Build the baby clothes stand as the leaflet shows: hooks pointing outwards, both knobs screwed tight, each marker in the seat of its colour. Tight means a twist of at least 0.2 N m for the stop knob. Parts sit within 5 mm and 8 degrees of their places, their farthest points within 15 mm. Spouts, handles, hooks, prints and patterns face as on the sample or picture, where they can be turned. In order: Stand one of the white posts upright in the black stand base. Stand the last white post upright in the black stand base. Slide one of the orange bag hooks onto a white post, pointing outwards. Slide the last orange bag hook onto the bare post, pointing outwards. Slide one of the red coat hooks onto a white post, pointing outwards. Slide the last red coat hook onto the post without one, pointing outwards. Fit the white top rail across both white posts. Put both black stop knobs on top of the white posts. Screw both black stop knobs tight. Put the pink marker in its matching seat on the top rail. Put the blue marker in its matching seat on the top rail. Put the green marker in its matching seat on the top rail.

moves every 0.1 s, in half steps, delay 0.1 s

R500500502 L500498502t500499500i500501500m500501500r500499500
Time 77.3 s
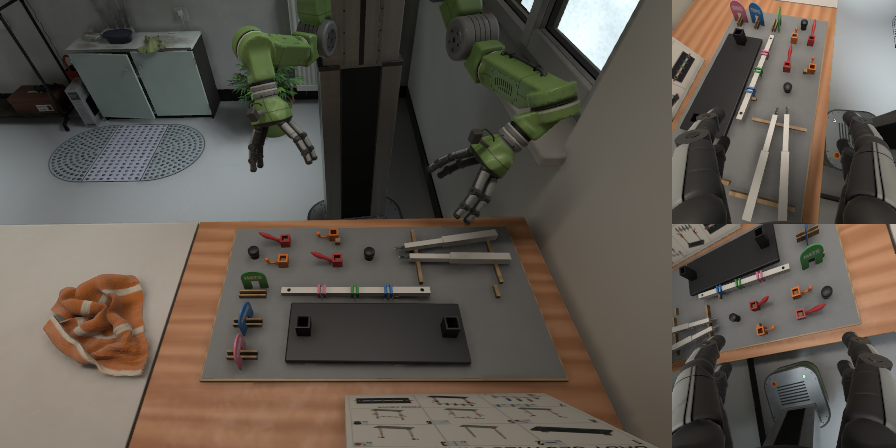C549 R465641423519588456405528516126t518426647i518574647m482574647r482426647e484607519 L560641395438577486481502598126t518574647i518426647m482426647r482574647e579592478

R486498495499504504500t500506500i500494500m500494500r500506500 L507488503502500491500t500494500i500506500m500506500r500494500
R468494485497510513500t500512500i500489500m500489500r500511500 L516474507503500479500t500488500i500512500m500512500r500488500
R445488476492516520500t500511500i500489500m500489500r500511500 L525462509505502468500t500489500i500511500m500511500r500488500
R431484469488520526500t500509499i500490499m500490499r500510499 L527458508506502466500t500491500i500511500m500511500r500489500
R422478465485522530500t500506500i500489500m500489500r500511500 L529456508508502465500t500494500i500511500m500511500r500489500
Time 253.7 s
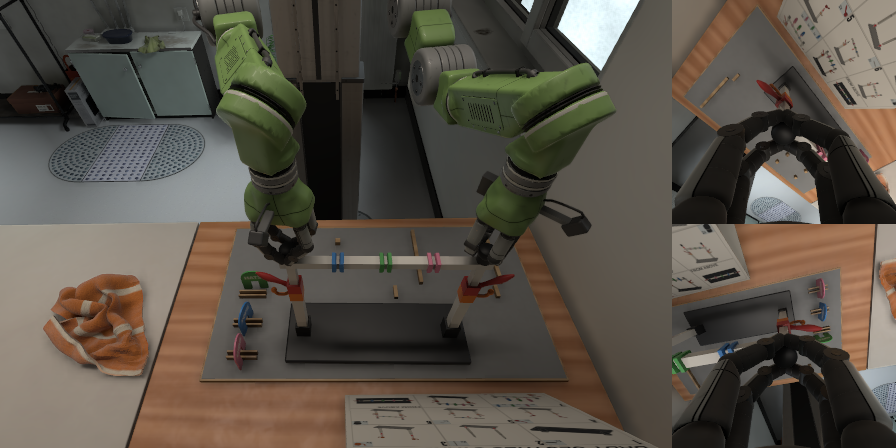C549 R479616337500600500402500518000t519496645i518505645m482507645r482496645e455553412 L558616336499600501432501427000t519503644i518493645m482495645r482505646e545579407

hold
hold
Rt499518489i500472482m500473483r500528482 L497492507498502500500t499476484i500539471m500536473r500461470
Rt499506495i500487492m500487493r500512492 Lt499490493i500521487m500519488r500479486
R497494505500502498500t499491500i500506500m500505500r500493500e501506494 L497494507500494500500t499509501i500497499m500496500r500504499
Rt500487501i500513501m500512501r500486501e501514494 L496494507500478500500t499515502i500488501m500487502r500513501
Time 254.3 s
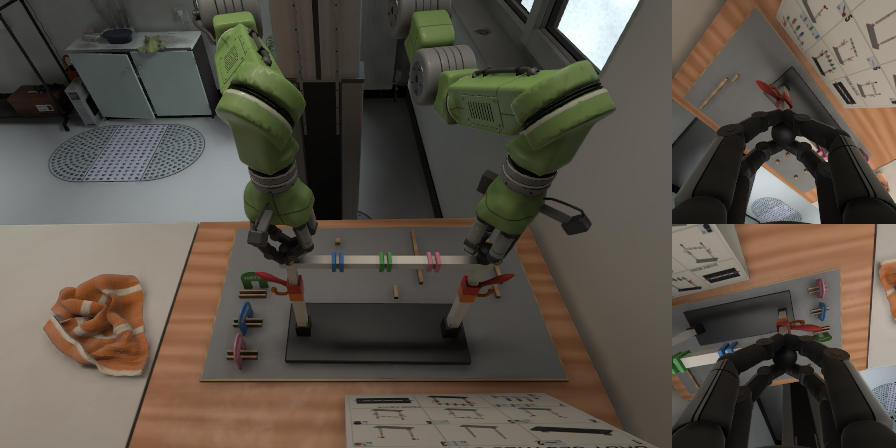C549 R479616337500600500402500518000t519493645i518505645m482507645r482494645e455553412 L558616336499600501433500426000t519506644i518493645m482494645r482507646e545579408

R497496505500494500500i500516502m500513502r500485501 L496494507500444500500t499514502i500487501m500486502r500513501
R497498505500478500500t500493502i500514502m500512502r500487502e503524493 L497492505500412500500t499512502i500488502m500487502r500512501
R496500507500446500500r500496500 L497496505502396500500t499507502i500496501m500495501r500509501
R497502505500414500500t500499500i500501500m500501500 L497498505502392500500t500501500m500499500r500502500
R499498502500398500500i500498500m500498500 L497500505501392498500t500498500m500501500r500498500
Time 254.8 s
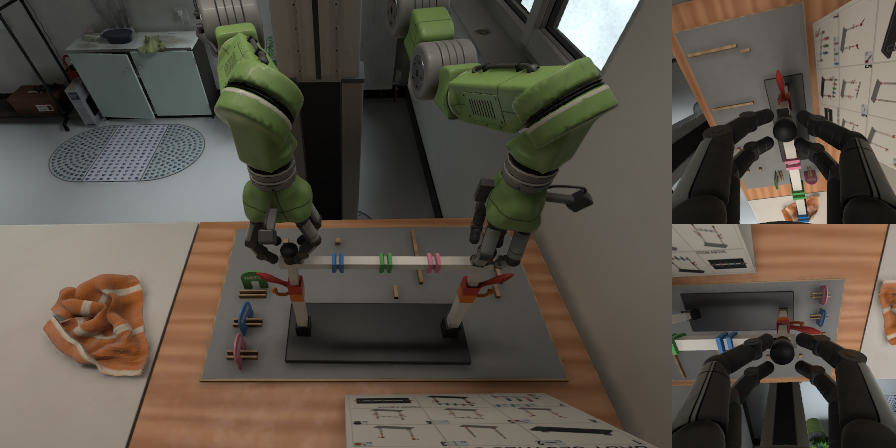C549 R478616337500600500401500484025t518481647i518522647m482521647r482480646e455559411 L557616336499600501498501400025t518522647i518481647m482480647r482522647e545577408

R499498502500394500500i500497500r500501500 L499498504500392498500
R499498504500394500500 L497498505500392500500t500498500
R497500505500394500500e500522492 L497496505500392500500
R497498505500394498500 L497496505500392500500
R497498505500394498500 L497496503500392500500
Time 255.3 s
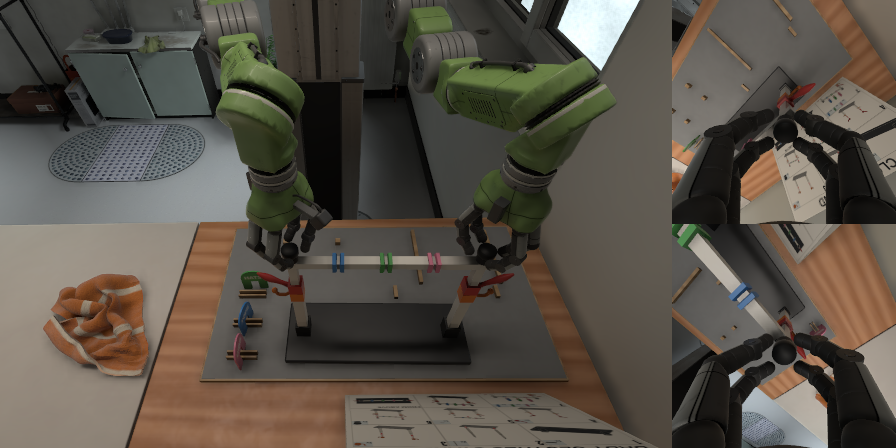C549 R479616337500600500455500411022t519481646i518519647m482519647r482481646e455564411 L557616336499600500581501441021t518518647i518481647m482481647r482519647e545574410

R497498503500394500500 L499498504500392500500
R499498502500394500500 L499498504502392500500
R499498502500394500500e504516489 L499498502502392500500e498468500
R499498504500394500500 L497496503500392500500
R497500505500394500500 L497498505500392498500
